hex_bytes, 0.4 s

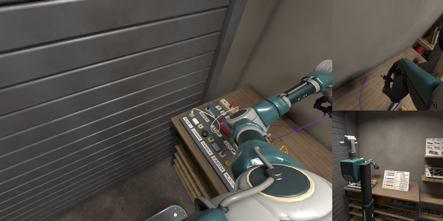R 651 474 361, 11 98 17, 82 1 -58, 1, tips 17 36 105, 19 57 107, 7 46 63, -10 42 56, -22 42 51. Base. Head -25 52. Camera 1541, 0 79 61, 100 0 0

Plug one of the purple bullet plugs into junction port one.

98E6563DB83B529350FFF7FD7F48097FD80280A8008008007F480A803800800800800800800800800
